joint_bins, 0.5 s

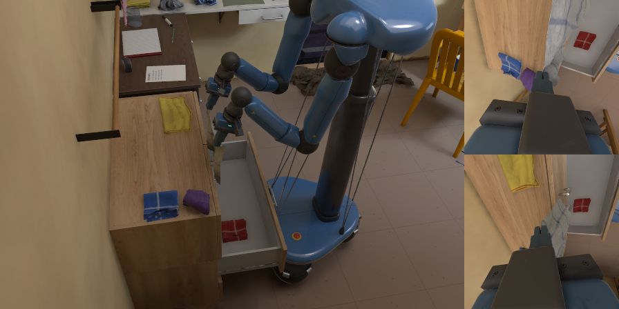R joints -23 8 127 -9 -113 107, 480 -83 994, 39 0 -92, -92 0 -39, 2. L joints -15 5 129 -6 -111 -79, 481 135 986, 40 0 -92, -92 0 -40, 1. Torso joints 691. Base. Camera 643 1333 2124, -13 -70 -71, -98 17 1

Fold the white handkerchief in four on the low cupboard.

140 151 84 139 132 124 13 136 152 84 136 130 125 5 128 128 128 128
